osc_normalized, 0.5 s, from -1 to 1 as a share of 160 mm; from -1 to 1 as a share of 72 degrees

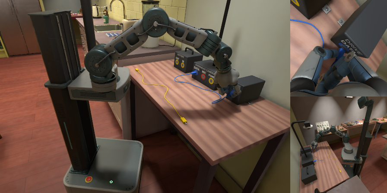R 705 -38 64, 45 27 -85, 52 -86 0, 14, tips 0 -13 156, -23 0 94, 0 20 158, 16 0 122. Base. Camera 360 -829 482, -9 86 -51, 99 11 1

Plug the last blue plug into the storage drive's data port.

[-0.003, -0.001, -0.015, 0.000, 0.000, 0.000, 0.99, 0.000, -0.014, 0.006, 0.000, 0.000, 0.000, 0.000, -0.039, -0.005, 0.000, 0.000, 0.000, 0.000, 0.000, 0.000]
